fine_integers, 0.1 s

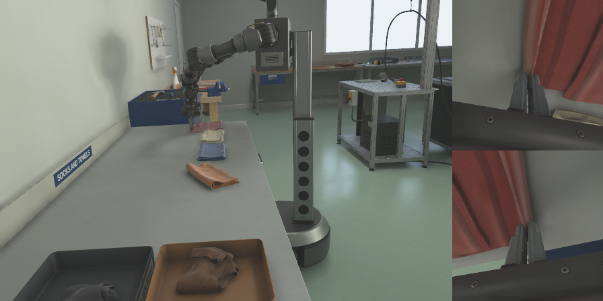R 587 -123 852, 2 0 -100, 98 20 2, 5. L 543 70 850, 2 0 -100, -98 -20 -2, 4. Base. Camera -93 2215 1321, 19 -94 -27, -98 -18 -5
58745,-12252,85160,19814,24175,260,454,54268,7038,85006,-24210,19818,-178,441,0,0,0

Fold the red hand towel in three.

57413,-12462,86552,19724,24083,417,378,53148,6816,86355,-24074,19736,-286,0,0,0,1
